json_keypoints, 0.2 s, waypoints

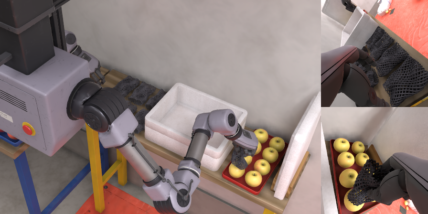R 450 -515 134, 0 0 -100, 67 -74 0, 4, tips 15 37 124, 21 56 125, 5 56 125, -11 41 65, -27 38 58. L 500 220 102, 26 0 -97, 0 100 0, 82, tips 14 2 124, 25 -95 125, 5 -95 125, -11 -40 66, -27 -38 59. Base. Camera -650 -794 1376, 63 36 -69, 53 -85 3
{"right": {"points": [450.1, -515.1, 254.4, 442.1, -505.8, 134.4, 457.9, -523.4, 134.3], "thumb": [14.6, 37.1, 124.4], "index": [21.2, 55.9, 125.4], "middle": [5.0, 55.6, 125.1], "ring": [-11.4, 40.6, 64.9], "little": [-27.2, 38.1, 58.0]}, "left": {"points": [468.8, 219.7, 218.1, 499.9, 270.9, 102.3, 500.3, 169.0, 102.2], "thumb": [14.4, 1.9, 124.3], "index": [24.9, -95.0, 125.3], "middle": [5.0, -95.0, 125.1], "ring": [-11.4, -40.5, 65.5], "little": [-27.1, -37.9, 59.4]}, "base": [0.0, 0.0, 0.000]}

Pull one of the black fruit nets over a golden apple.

{"right": {"points": [449.9, -515.0, 236.7, 442.7, -506.6, 116.7, 457.2, -522.6, 116.7], "thumb": [15.0, 39.1, 123.6], "index": [21.2, 54.9, 125.1], "middle": [5.0, 55.1, 124.9], "ring": [-11.4, 40.6, 64.1], "little": [-27.3, 38.3, 57.4]}, "left": {"points": [468.8, 219.6, 218.2, 499.9, 270.7, 102.3, 500.3, 169.0, 102.2], "thumb": [14.5, 1.9, 124.0], "index": [24.8, -95.2, 125.3], "ring": [-11.4, -40.5, 65.6], "little": [-27.1, -37.9, 59.5]}}
